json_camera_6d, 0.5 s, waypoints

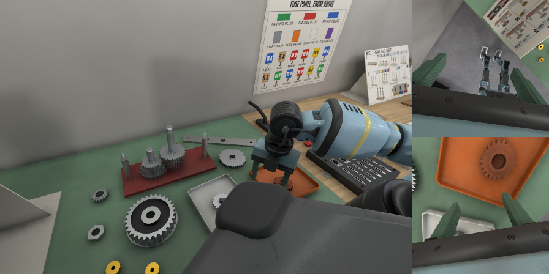R 185 127 570, 0 80 59, 85 31 -42, 72. L -415 140 -31, 0 81 58, 59 -47 65, 110. Base. Head -54 36. Camera 494, 0 -81 -58
{"right": {"position": [0.185, 0.127, 0.570], "rotation": [0.525, -0.507, 0.683, 0.851, 0.310, -0.424], "gripper": 0.072}, "left": {"position": [-0.415, 0.140, -0.031], "rotation": [-0.806, -0.346, 0.481, 0.592, -0.469, 0.655], "gripper": 0.110}, "base": [0.000, 0.000, 0.000], "head": [-0.937, 0.624]}

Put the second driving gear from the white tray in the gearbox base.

{"right": {"position": [0.044, 0.146, 0.523], "rotation": [0.916, -0.236, 0.324, 0.401, 0.544, -0.737], "gripper": 0.072}, "left": {"position": [-0.415, 0.139, -0.031], "rotation": [-0.806, -0.346, 0.481, 0.592, -0.470, 0.654], "gripper": 0.110}, "base": [0.000, 0.000, 0.000], "head": [-0.936, 0.624]}
